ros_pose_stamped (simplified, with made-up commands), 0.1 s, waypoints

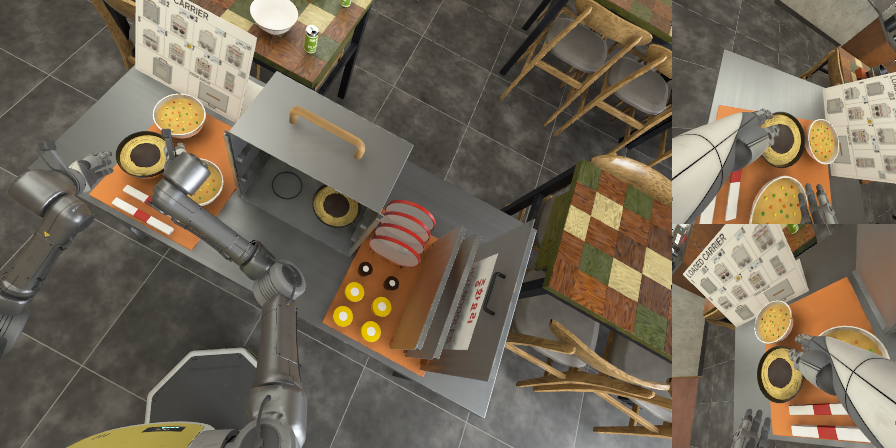R 768 86 211, 21 91 -36, 60 -41 -68, 38, tips 30 104 101, 29 155 105, 5 162 115, -19 156 105. L 758 135 211, 51 -78 -36, -42 -60 68, 39, tips 30 -104 101, 29 -155 105, 4 -166 110, -19 -157 105. Base. Camera 271 -245 1077, 32 -18 -93, -6 -98 17
right_pose: {position: {x: 0.7677, y: 0.0857, z: 0.2112}, orientation: {x: -0.798, y: -0.213, z: -0.265, w: 0.498}}
right_gripper: {position: 0.0379}
right_thumb: {thumb_x: 0.0304, thumb_y: 0.1045, thumb_z: 0.1012}
right_index: {index_x: 0.0286, index_y: 0.1550, index_z: 0.1048}
right_middle: {middle_x: 0.0047, middle_y: 0.1621, middle_z: 0.1148}
right_ring: {ring_x: -0.0193, ring_y: 0.1564, ring_z: 0.1054}
left_pose: {position: {x: 0.7578, y: 0.1350, z: 0.2108}, orientation: {x: 0.823, y: -0.069, z: 0.349, w: 0.443}}
left_gripper: {position: 0.0394}
left_thumb: {thumb_x: 0.0304, thumb_y: -0.1045, thumb_z: 0.1012}
left_index: {index_x: 0.0289, index_y: -0.1545, index_z: 0.1048}
left_middle: {middle_x: 0.0043, middle_y: -0.1656, middle_z: 0.1102}
left_ring: {ring_x: -0.0191, ring_y: -0.1568, ring_z: 0.1051}
base: {forward: 0.0000, left: 0.0000, turn_left: 0.000}

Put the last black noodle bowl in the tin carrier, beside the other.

right_pose: {position: {x: 0.8334, y: 0.1162, z: 0.2024}, orientation: {x: -0.803, y: -0.201, z: -0.274, w: 0.489}}
right_gripper: {position: 0.0380}
right_thumb: {thumb_x: 0.0304, thumb_y: 0.1045, thumb_z: 0.1011}
right_index: {index_x: 0.0290, index_y: 0.1543, index_z: 0.1054}
right_middle: {middle_x: 0.0047, middle_y: 0.1655, middle_z: 0.1104}
right_ring: {ring_x: -0.0191, ring_y: 0.1559, ring_z: 0.1058}
left_pose: {position: {x: 0.8244, y: 0.1672, z: 0.2023}, orientation: {x: 0.822, y: -0.074, z: 0.349, w: 0.443}}
left_gripper: {position: 0.0393}
left_thumb: {thumb_x: 0.0304, thumb_y: -0.1046, thumb_z: 0.1011}
left_index: {index_x: 0.0289, index_y: -0.1546, index_z: 0.1048}
left_middle: {middle_x: 0.0050, middle_y: -0.1655, middle_z: 0.1107}
left_ring: {ring_x: -0.0188, ring_y: -0.1554, ring_z: 0.1064}
base: {forward: 0.0000, left: -0.0004, turn_left: 0.001}
